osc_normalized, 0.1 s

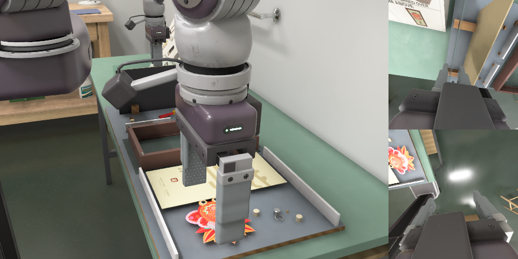R 228 -505 275, 0 0 -100, 0 -100 0, 94. L 399 429 166, 1 0 -100, 0 -100 0, 26. Base. Camera 100 -819 524, 30 85 -44, 94 -33 0

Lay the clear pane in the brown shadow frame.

[0.000, 0.000, 0.000, 0.000, 0.000, 0.000, -1.00, 0.003, 0.006, -0.020, 0.000, 0.000, 0.000, 1.00, 0.000, 0.000, 0.000]
